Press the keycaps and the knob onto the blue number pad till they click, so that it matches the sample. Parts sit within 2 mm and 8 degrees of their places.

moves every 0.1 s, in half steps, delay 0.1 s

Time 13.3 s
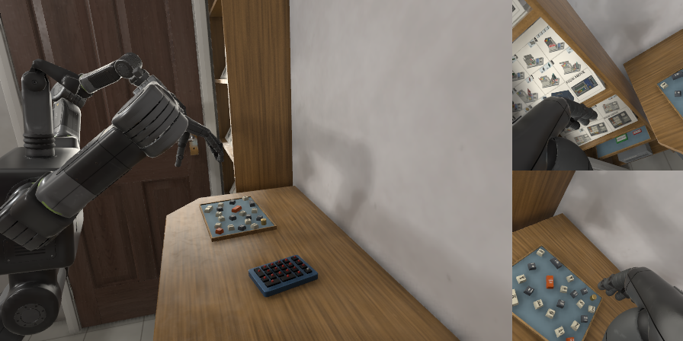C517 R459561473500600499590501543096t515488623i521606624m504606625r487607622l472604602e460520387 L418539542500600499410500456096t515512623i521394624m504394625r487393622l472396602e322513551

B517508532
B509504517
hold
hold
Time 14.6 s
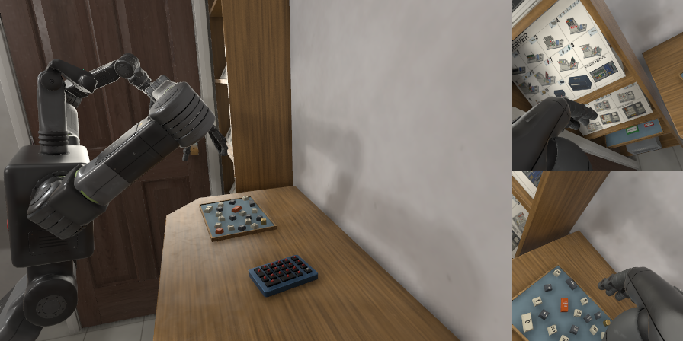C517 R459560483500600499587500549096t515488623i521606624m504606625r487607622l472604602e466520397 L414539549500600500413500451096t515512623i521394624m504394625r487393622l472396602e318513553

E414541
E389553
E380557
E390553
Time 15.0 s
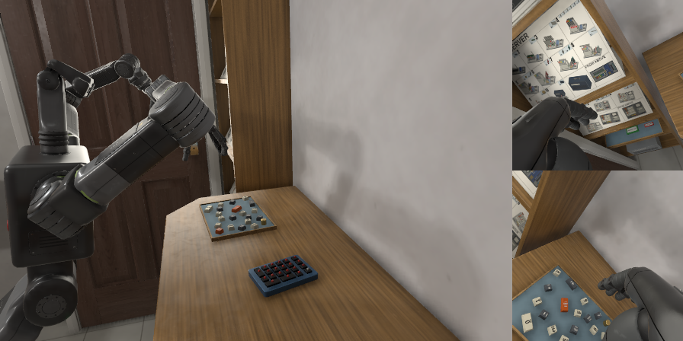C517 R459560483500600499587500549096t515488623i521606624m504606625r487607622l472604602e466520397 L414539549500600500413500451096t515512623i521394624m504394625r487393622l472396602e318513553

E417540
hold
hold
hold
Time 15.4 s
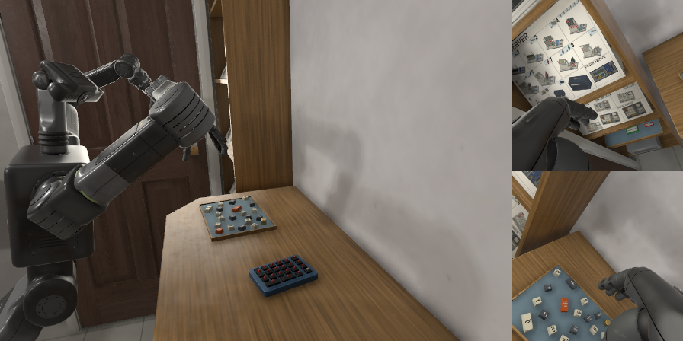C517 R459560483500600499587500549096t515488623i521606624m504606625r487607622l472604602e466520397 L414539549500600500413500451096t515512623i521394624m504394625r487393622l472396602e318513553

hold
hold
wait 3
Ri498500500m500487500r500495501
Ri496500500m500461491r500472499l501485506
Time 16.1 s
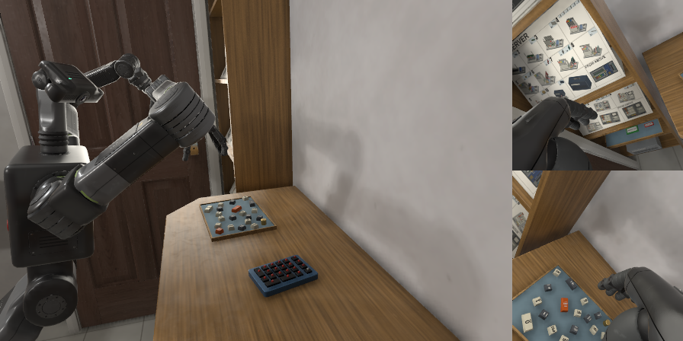C517 R459560483500600499587500549096t515488623i521606624m504606625r487607622l472604602e466520397 L414539549500600500413500451096t515512623i521394624m504394625r487393622l472396602e318513553

Ri495500500m501444468r501440477l505454502
Rm502454454r502441452l507437478
Ri498500500m502477460r505466447l506453454
Rm501494479r503492468l504481457
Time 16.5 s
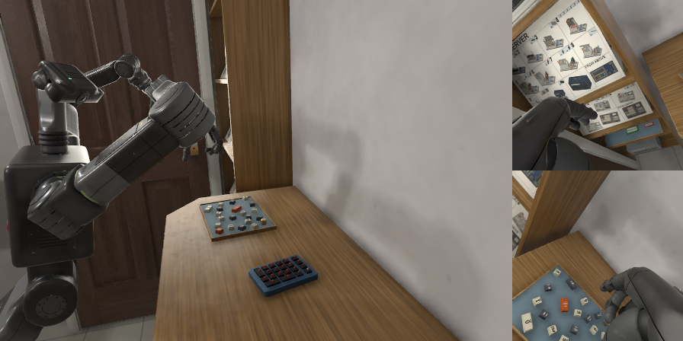C517 R459560483500600499587500549074t515488623i516605624m505550596r488548600l474558604e466520397 L414539549500600500413500451096t515512623i521394624m504394625r487393622l472396602e318513553

Rr500500492l500500479
Rr500500498l501500496
Rt500504501i500496501m500500499r499501498l501500497
Rt500510501i500490501
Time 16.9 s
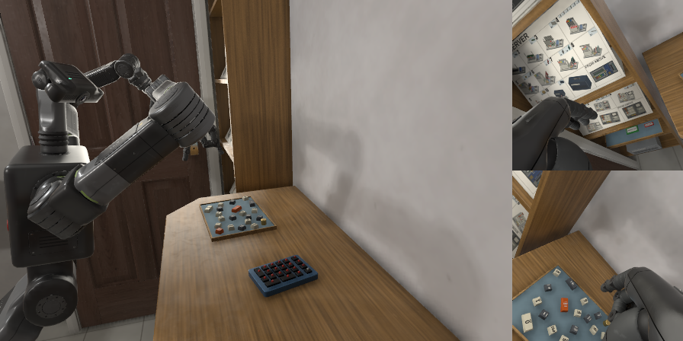C517 R459560483500600499587500549072t515488623i516605624m506544575r490540568l479538562e466520397 L414539549500600500413500451096t515512623i521394624m504394625r487393622l472396602e318513553

R500500498t500511501i500489501l500501498
Rt500512500i500487497
Rt500511495i500487489
Rt500512488i501486483
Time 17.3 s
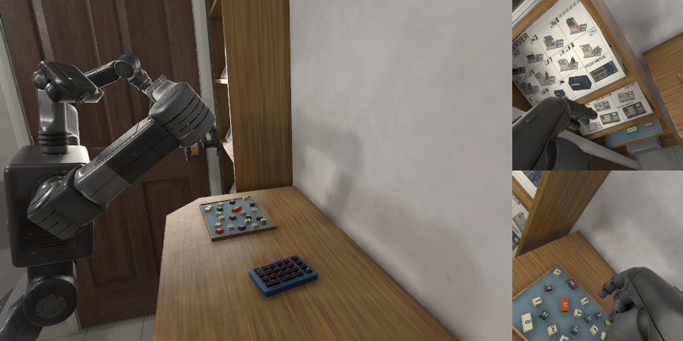C517 R459561483500600499587500549050t515502624i516589624m506544574r490541566l479539560e466520397 L414539549500600500413500451096t515512623i521394624m504394625r487393622l472396602e318513553

Rt501512483i501490486
Rt501509487i501490493
Rt501510493i501490499
Rt501510498i501488500
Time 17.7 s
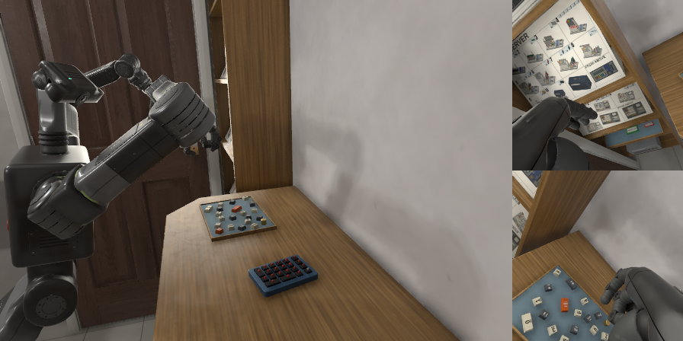C517 R459561483500600499587500549027t517516608i517574608m506544574r490541566l479539560e466520397 L414539549500600500413500451096t515512623i521394624m504394625r487393622l472396602e318513553

Rt501512499i500495500
Ri500495499
Ri500498500
Rt499496499i501494498r500500499l500500499
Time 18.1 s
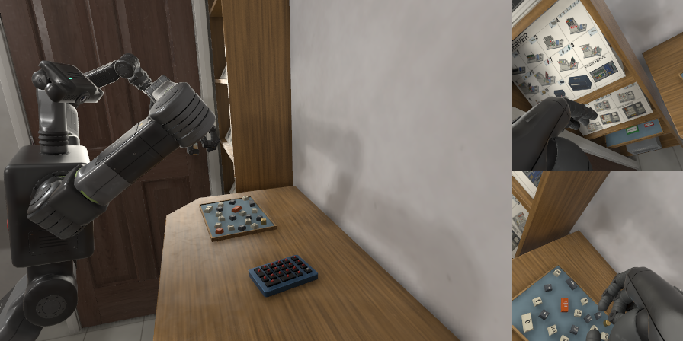C517 R459561483500600499587500549011t518529607i517565608m506544574r490541566l479539560e466520397 L414539549500600500413500451096t515512623i521394624m504394625r487393622l472396602e318513553

Rt499494500i500499500l501500500
Rt500501500
Rt501503501
Rt501504500
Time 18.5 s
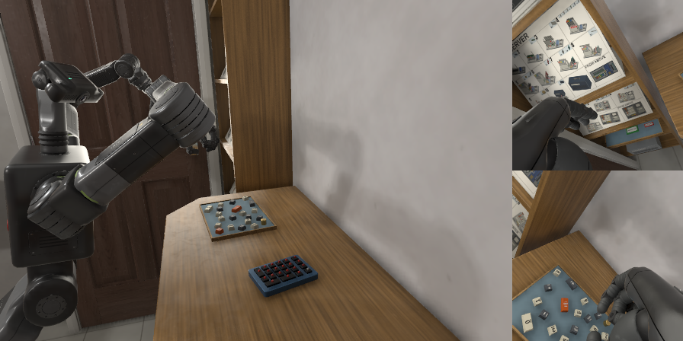C517 R459561483500600499587500549012t517527607i518563608m506544574r490541566l479539560e466520397 L414539549500600500413500451096t515512623i521394624m504394625r487393622l472396602e318513553

Rt501504498i501495498m500500499l500500499
Rt500501500i500501500m500500501l499500500
Rt500501500i500501500m500500501
Rm500500501
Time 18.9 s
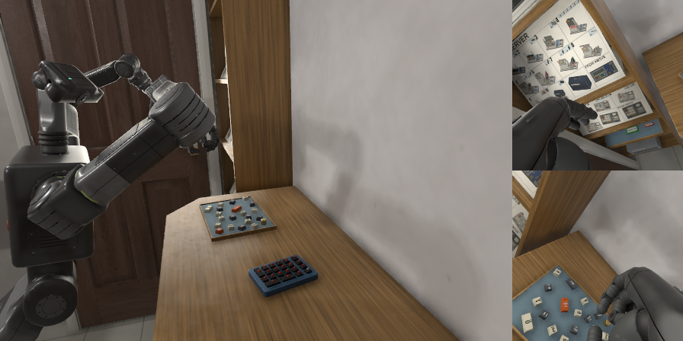C517 R459561483500600499587500549007t518530606i518562607m506544574r490541566l478539559e466520397 L414539549500600500413500451096t515512623i521394624m504394625r487393622l472396602e318513553

Rl501500500
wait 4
R499496494
hold
hold
hold
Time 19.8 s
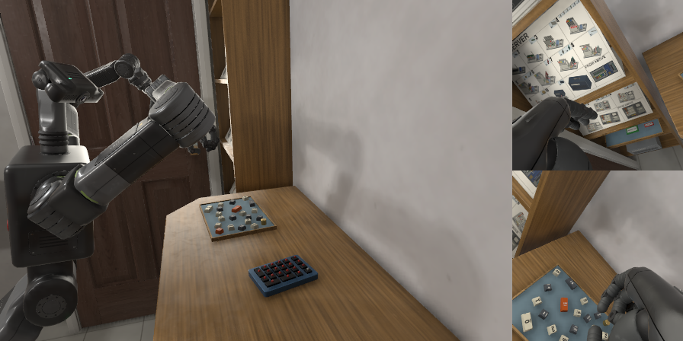C517 R459560483500600500587500549008t518531606i518564607m506544575r490541566l479539559e466520397 L414539549500600500413500451096t515512623i521394624m504394625r487393622l472396602e318513553

R498498498
R496500498500500502500
R490504501503498508500
R482510504504494516500
R472514505504492522500e508512495
R465516507507492527500e507512493
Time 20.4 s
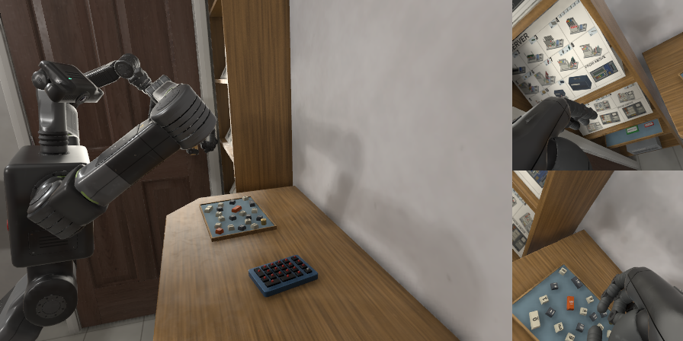C517 R457562484494600501586505551008t518531606i518564607m506544575r490541566l479539559e467522397 L414539549500600500413500451096t515512623i521394624m504394625r487393622l472396602e318513553

R455516510509492535500e511518491
R445514511512490543500e515528493
R437510512515490549500e519536492
R433500514517490555500e517534490
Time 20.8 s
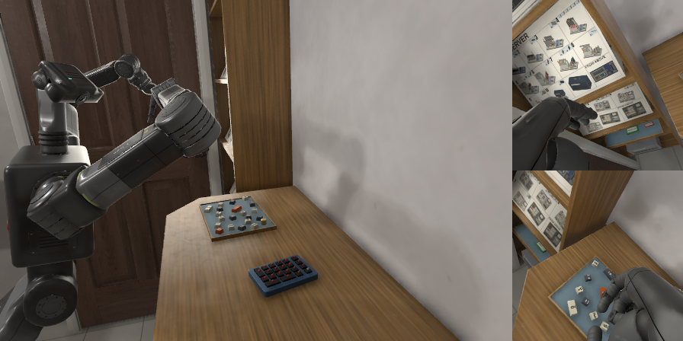C517 R446565486469595506579522557008t518531606i518564607m506544575r490541566l479539559e469525396 L414539549500600500413500451096t515512623i521394624m504394625r487393622l472396602e318513553

R429486515518492563500e519538486
R427472513521494568500e519544486
R433458512523498574500e518546480
R443440511524502580500e518552480
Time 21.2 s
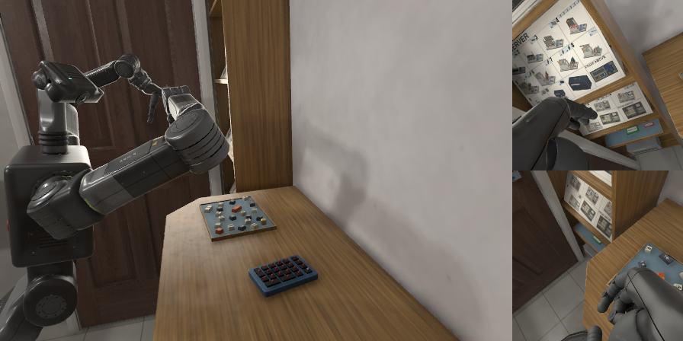C517 R429562490431571514560546566008t518531606i518564607m506544575r490541566l479539559e473533393 L414539549500600500413500451096t515512623i521394624m504394625r487393622l472396602e318513553

R459420512524506584500e518556480
R479408510524512588500e516560476
R505400512523518592500e512556475
R531400509519522593500e509556473
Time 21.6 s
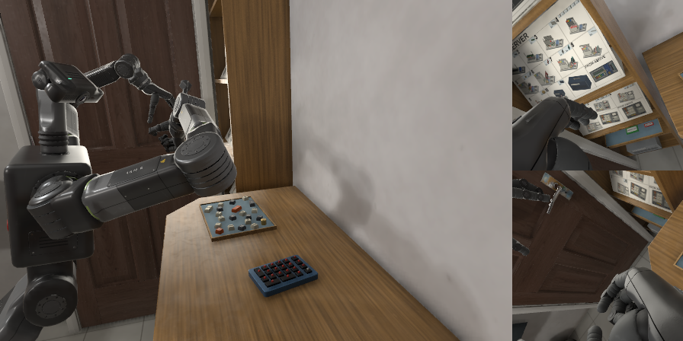C517 R419542494404507528526562574008t518531606i518564607m506544575r490541566l479539559e477547388 L414539549500600500413500451096t515512623i521394624m504394625r487393622l472396602e318513553

R555410511513524593500e508554475
R577426511509528594500e504550478
R600444513503532592500e502546474
R620466513497534593500e500544476
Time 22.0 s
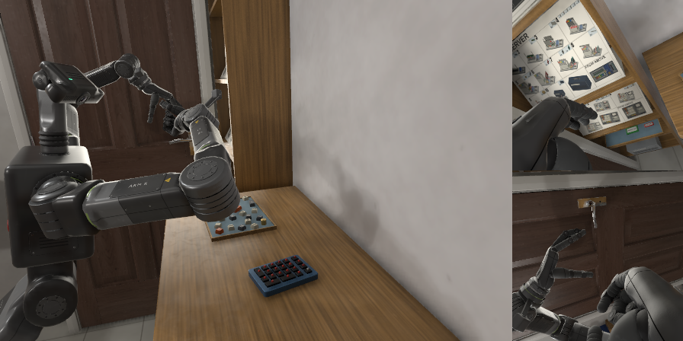C517 R433522498429445543497564577008t518531606i518564607m506544575r490541566l479539559e478557383 L414539549500600500413500451096t515512623i521394624m504394625r487393622l472396602e318513553

R636494511491536593500e498542476
R645524508485538594500e496540476
R643554502481538592500
R636584495474538589500e494540474
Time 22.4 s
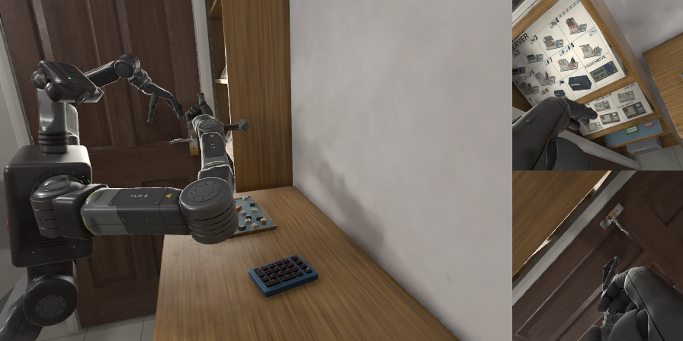C517 R461520501483421559477561576008t518531606i518564607m506544575r490541566l479539559e477563379 L414539549500600500413500451096t515512623i521394624m504394625r487393622l472396602e318513553

R623612488468536587500e492536477
R605634480464532584500e492534475
R582644474460530584500e492530479
R564642472460528588500e495522490
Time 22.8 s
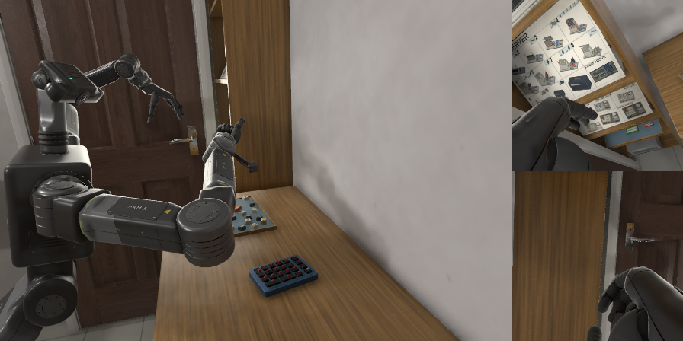C517 R490544500546446570458557571008t518531606i518564607m506544575r490541566l479539559e476571373 L414539549500600500413500451096t515512623i521394624m504394625r487393622l472396602e318513553

R548624477463528592500e501510508
R533606483465530596500e506502524
R513588485467530596500e509496533
R492576483469528591500e511496535
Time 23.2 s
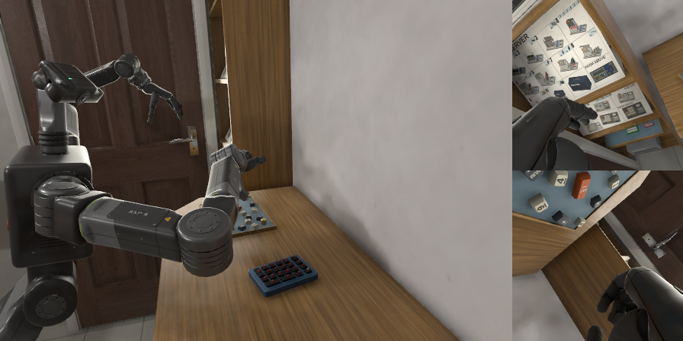C517 R503577494577518561437537568008t518531606i518564607m506544575r490541566l479539559e476574376 L414539549500600500413500451096t515512623i521394624m504394625r487393622l472396602e318513553

R472562481468524585500e509494535
R460548478467520577500e509492533
R451532475469518571500e507492529
R447524473470514565500e507498527
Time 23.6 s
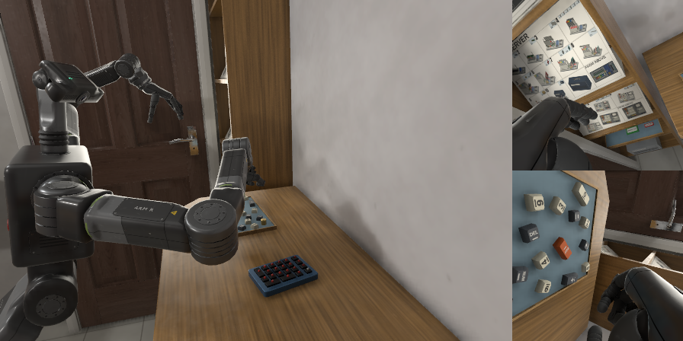C517 R498591490561568541434515573008t518531606i518564607m506544575r490541566l479539559e478573381 L414539549500600500413500451096t515512623i521394624m504394625r487393622l472396602e318513553

R447508475471512557500e504496526
R449504475473510551500
R456494478476508542500
R466490479477508536500
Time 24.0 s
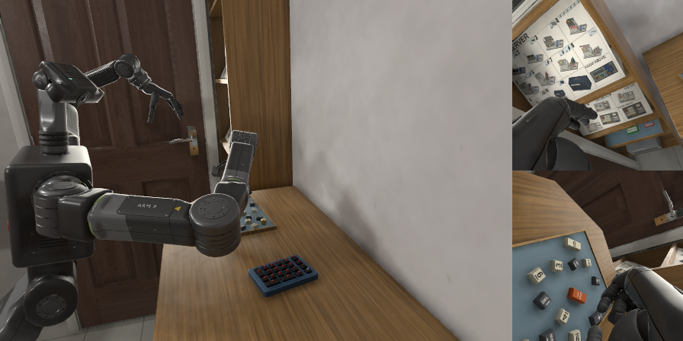C517 R484596483523596516437502578008t518531606i518564607m506544575r490541566l479539559e479572387 L414539549500600500413500451096t515512623i521394624m504394625r487393622l472396602e318513553

R474486482481508530500
R481488486484508524500
R487490489490508517500
R493492493493504511500
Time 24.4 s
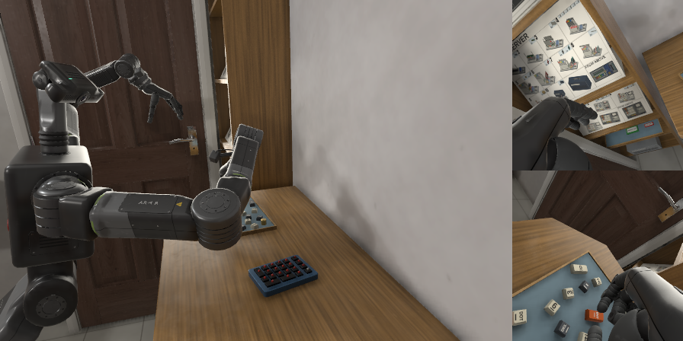C517 R479594479505600503441500581008t518531606i518564607m506544575r490541566l479539559e479571389 L414539549500600500413500451096t515512623i521394624m504394625r487393622l472396602e318513553

hold
hold
hold
hold
R498534500
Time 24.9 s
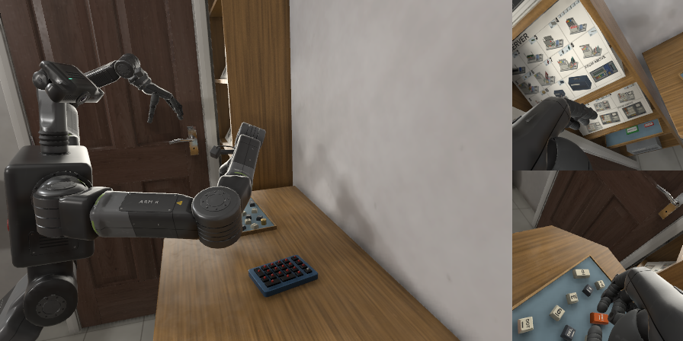C517 R478593478500600500443500582008t518531606i518564607m506544575r490541566l479539559e479571390 L414539549500600500413500451096t515512623i521394624m504394625r487393622l472396602e318513553

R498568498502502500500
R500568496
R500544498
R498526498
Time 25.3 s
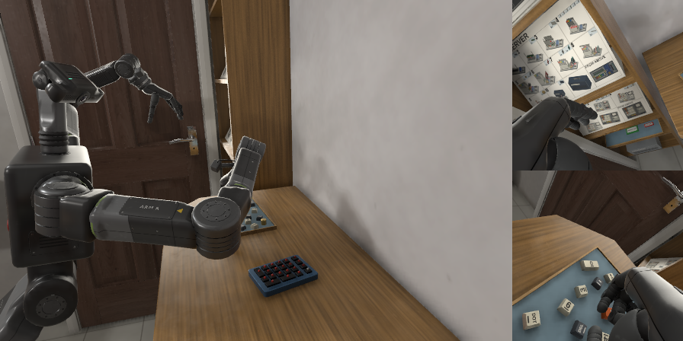C517 R478604478500600500443500582008t518531606i518564607m506544575r490541566l479539559e478576388 L414539549500600500413500451096t515512623i521394624m504394625r487393622l472396602e318513553

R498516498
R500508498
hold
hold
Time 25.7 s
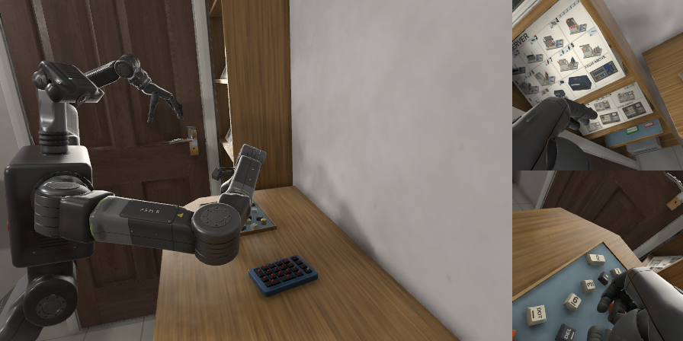C517 R478609478500600500443500582008t518531606i518564607m506544575r490541566l479539559e478579387 L414539549500600500413500451096t515512623i521394624m504394625r487393622l472396602e318513553

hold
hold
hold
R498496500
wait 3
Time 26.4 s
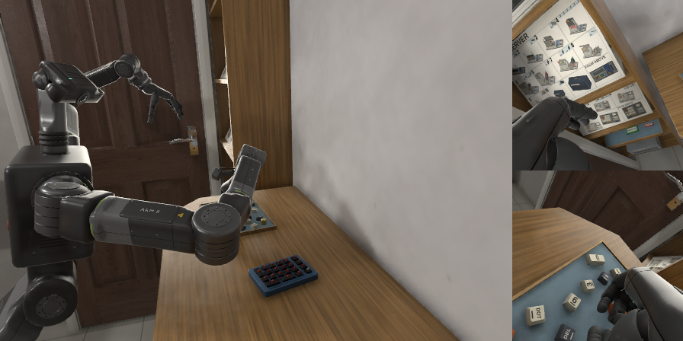C517 R478608479500600500443500582008t518531606i518564607m506544575r490541566l479539559e478578388 L414539549500600500413500451096t515512623i521394624m504394625r487393622l472396602e318513553

R498486498
R498472500
R493460509500490500500
R488460519500478500500
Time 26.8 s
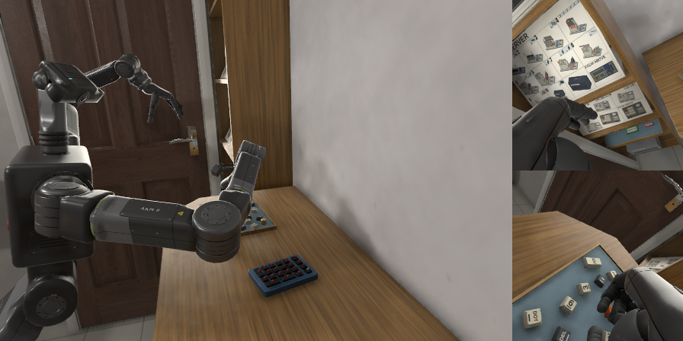C517 R477604479500600500441499581008t518531606i518564607m506544575r490541566l479539559e479576390 L414539549500600500413500451096t515512623i521394624m504394625r487393622l472396602e318513553

R480472540500462498500
R471490559500446498500e501484598
R466498568498438500500
R466500568500436500500
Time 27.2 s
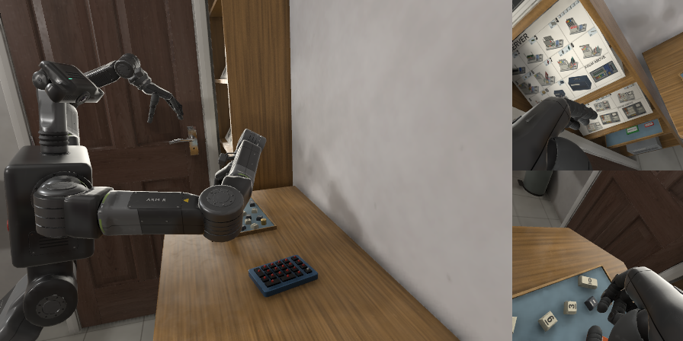C517 R472601491500600500416500555008t518531606i518564607m506544575r490541566l479539559e479573409 L414539549500600500413500451096t515512623i521394624m504394625r487393622l472396602e318513553

R466506566500436500500
R468516561500440500500
R476526546500456498500
R485530528502472498500
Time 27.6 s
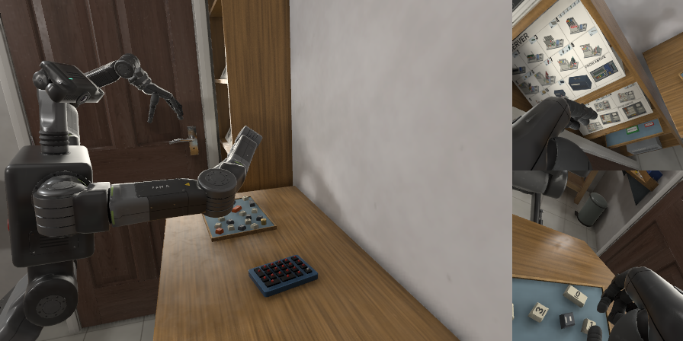C517 R466603503499600500402500518008t518531606i518564607m506544575r490541566l479539559e474572428 L414539550500600500413500451096t515512623i521394624m504394625r487393622l472396602e318513553

R493524511502486500500
R498516500
R500508498
hold
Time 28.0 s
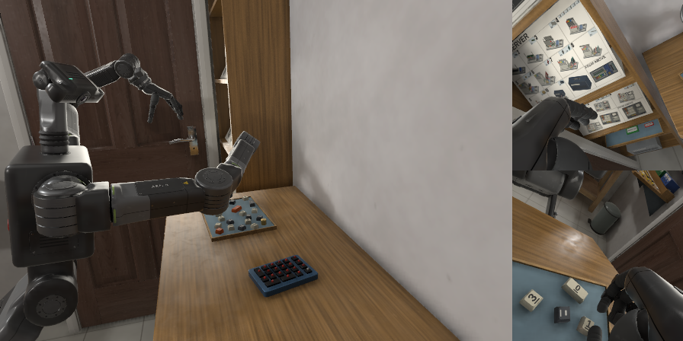C517 R465608506500600500400500509008t518531606i518564607m506544575r490541566l479539559e470573435 L414539549500600500413500451096t515512623i521394624m504394625r487393622l472396602e318513553

R498498498
hold
hold
R500502496
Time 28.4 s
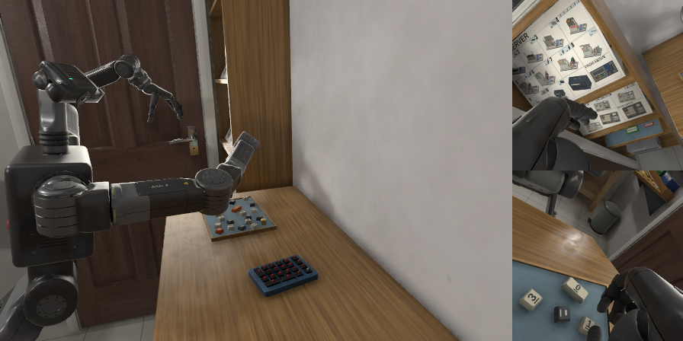C517 R465608506500600500400500509008t518531606i518564607m506544575r490541566l479539559e470574435 L414539549500600500413500451096t515512623i521394624m504394625r487393622l472396602e318513553

R500508498
R500508498
R500506498
R500506498
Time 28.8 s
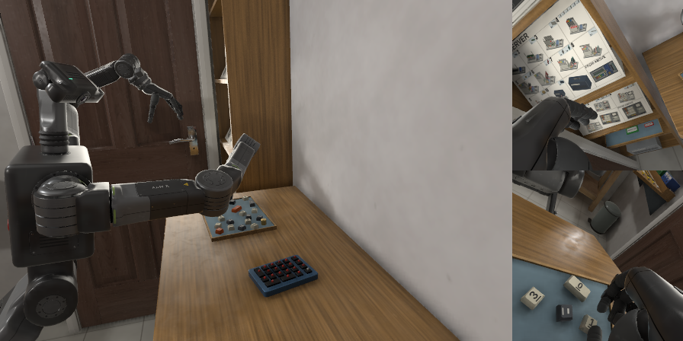C517 R465610506500600500400500509008t518531606i518564607m506544575r490541566l479539559e470575435 L414539549500600500413500451096t515512623i521394624m504394625r487393622l472396602e318513553

R500506498
R500506498
R500506496
R498506496
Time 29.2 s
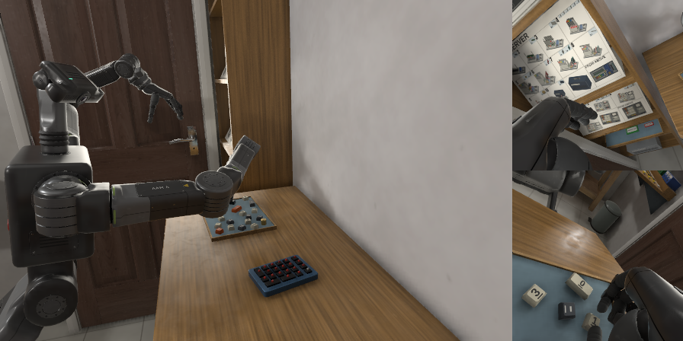C517 R465612506500600500400500509008t518531606i518564607m506544575r490541566l479539559e470576435 L414539549500600500413500451096t515512623i521394624m504394625r487393622l472396602e318513553

R498506498
R500506498e500496502
R500506498
R500504496
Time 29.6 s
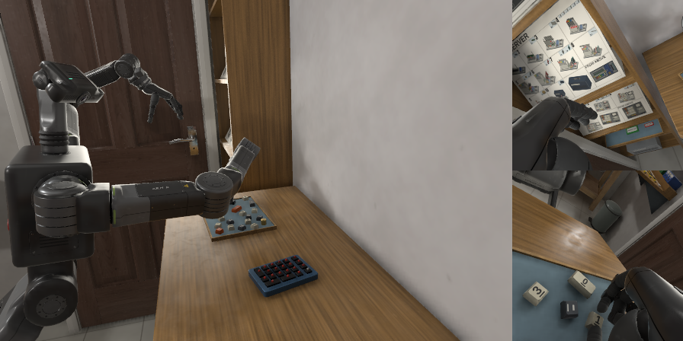C517 R465614506500600500400500509008t518531606i518564607m506544575r490541566l479539559e470576435 L414539549500600500413500451096t515512623i521394624m504394625r487393622l472396602e318513553

R498506496
R500506498
R500506498
R500506498
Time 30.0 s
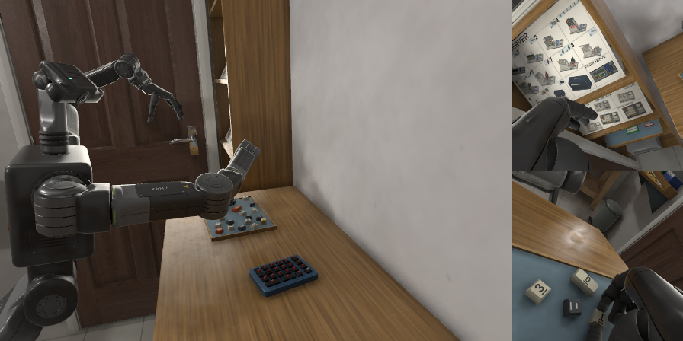C517 R465615506500600500400500509008t518531606i518564607m506544575r490541566l479539559e470576435 L414539549500600500413500451096t515512623i521394624m504394625r487393622l472396602e318513553

R500498498
hold
Ri500500501
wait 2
Ri499500501
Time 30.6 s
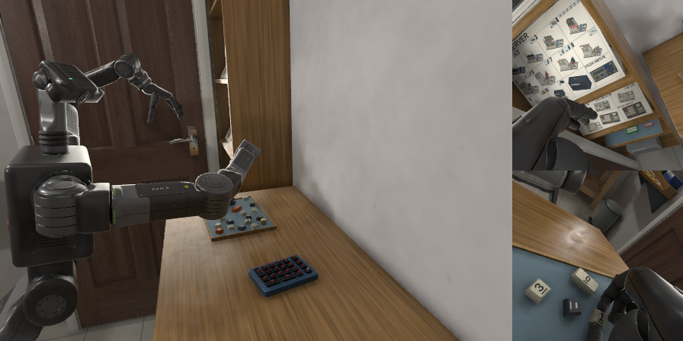C517 R465615506500600500400500509008t518531606i518563608m506544575r490541566l479539559e470577435 L414539549500600500413500451096t515512623i521394624m504394625r487393622l472396602e318513553

R500498496
R498492496
R497488494500498498500
hold
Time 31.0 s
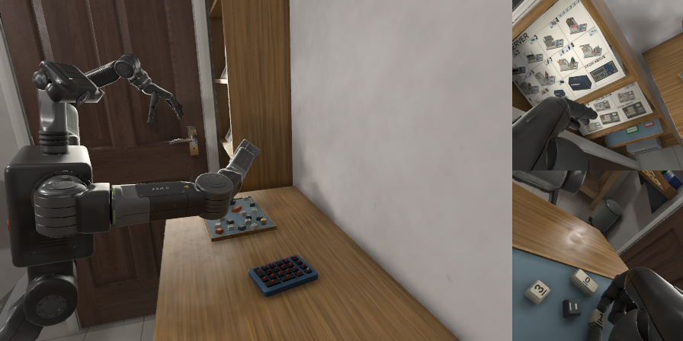C517 R465614506500600500400500509008t518531606i518564608m506544575r490541566l479539559e470576435 L414539549500600500413500451096t515512623i521394624m504394625r487393622l472396602e318513553

Ri500500499
R500498498
Rt500503500i501496499
R500498498t500505500i501495500
hold
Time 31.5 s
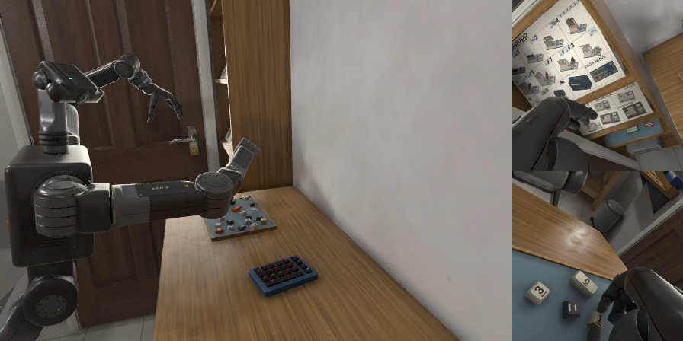C517 R465614506501600500400501509006t518532606i518562608m506544575r490541566l479539559e470576435 L414539549500600500413500451096t515512623i521394624m504394625r487393622l472396602e318513553

Rt500499500i500499500
Rt500503498i500496498m500500498r500500499l500500499
Rt501507496i501493496m500500497r500500497l500500497
Rt501510495i502491495m500500497
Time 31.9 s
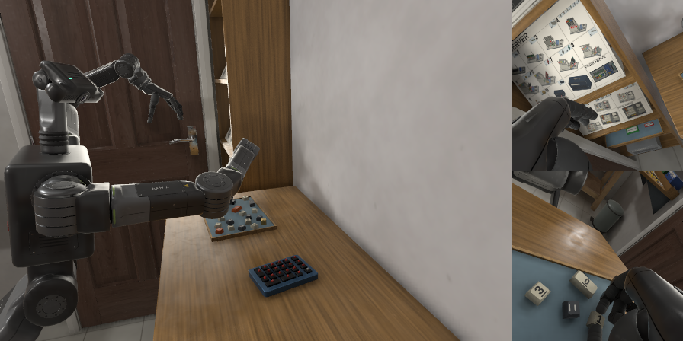C517 R465614506501600500400501508005t517532606i518561608m506544574r490541565l479539559e470576435 L414539549500600500413500451096t515512623i521394624m504394625r487393622l472396602e318513553

Rm500500497r500500497
Rt501511495i502489495m500500497r500500497l501501498
Rm500500497l501501498
Rm500500497r500500497l501501498
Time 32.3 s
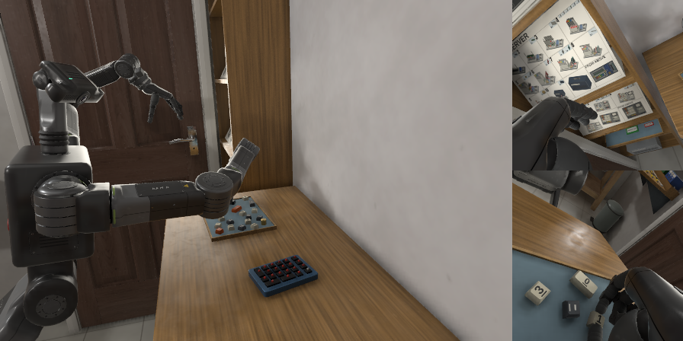C517 R465614506501600500400501509005t518532606i519561608m506544570r490540562l479539556e470576435 L414539549500600500413500451096t515512623i521394624m504394625r487393622l472396602e318513553

R500496498m500500497l500500498
R500486498i501490494m500500497r500501497l500500498
R499474494500502500500
R502462482500510500500m500500497r500501498l500501498
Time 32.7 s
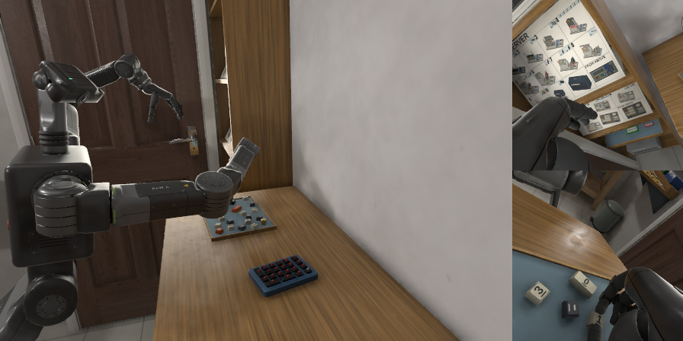C517 R465612506501600500400501509005t518532607i518560608m506544566r490541558l479540553e470575435 L414539549500600500413500451096t515512623i521394624m504394625r487393622l472396602e318513553

R511456467500524500500
R522452440500544500500
R530456415500560502500m500501499r500501499l500501499e540498372
R533472402500570502500
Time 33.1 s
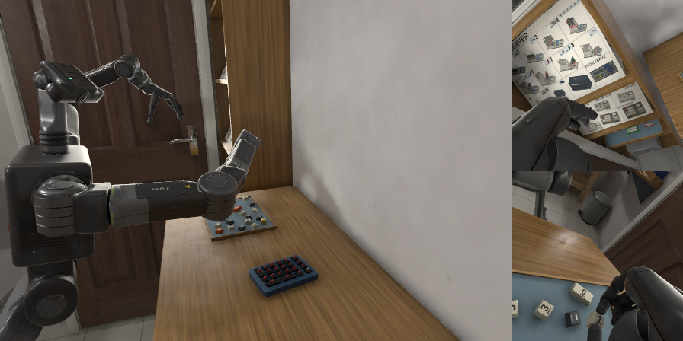C517 R467604499501600499404501527005t518532607i518560608m506544564r490541557l478541552e475574424 L414539550500600500413500451096t515512623i521394624m504394625r487393622l472396602e318513553

R535488400500574500500
R535498400500574500500
R533498402500572502500
R535498400500574502500e474494358
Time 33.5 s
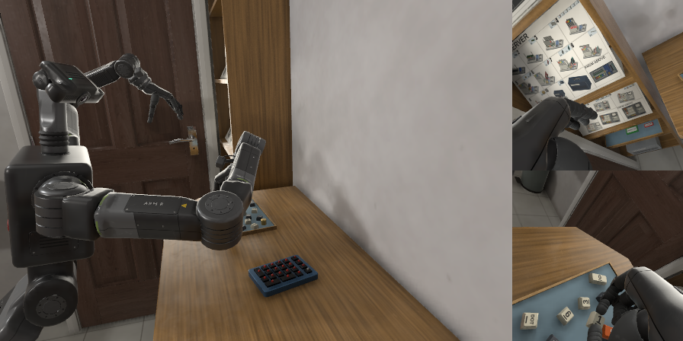C517 R476601475501600500436501577005t518532607i518560608m506545563r490542556l478542551e478576384 L414539549500600500413500451096t515512623i521394624m504394625r487393622l472396602e318514553

R535498400500574500500e463486365
R535498400500574500500e452484374
R533498402500574500500
R533498402500574500500
